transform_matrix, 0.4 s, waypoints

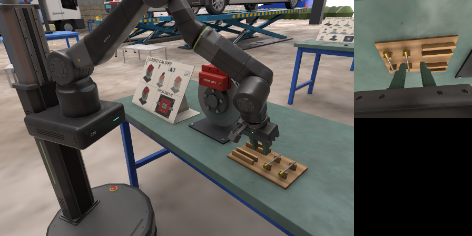R 732 83 100, 18 37 -91, -90 44 1, 29. Camera 756 -570 515, -39 81 -44, 91 42 -4
matrix: -0.405 -0.897 0.176 0.732 -0.817 0.441 0.371 0.083 -0.411 0.006 -0.912 0.100; gripper: 0.029

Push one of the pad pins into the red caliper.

matrix: -0.405 -0.896 0.181 0.745 -0.816 0.444 0.369 0.068 -0.411 0.002 -0.911 0.077
